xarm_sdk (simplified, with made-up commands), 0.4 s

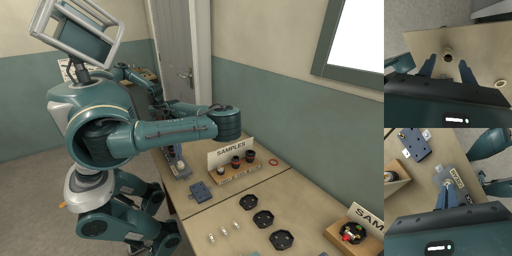R 276 -92 86, -8 -25 -97, -94 34 -1, 4. L 303 245 61, 0 0 -100, 95 -32 0, 56. Base. Camera 103 -684 598, 33 79 -53, 90 -43 -8
right.set_servo_cartesian([275.9, -92.0, 86.2, -179.6, -15.1, -110.3])
right.set_gripper_position(28)
left.set_servo_cartesian([302.7, 245.5, 61.1, -180.0, 0.2, 71.6])
left.set_gripper_position(433)
base.move(0.0, 0.0, 0.0)

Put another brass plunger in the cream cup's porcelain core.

right.set_servo_cartesian([275.7, -92.0, 81.3, -179.6, -15.0, -110.2])
right.set_gripper_position(2)
base.move(-0.2, 0.0, 0.0)
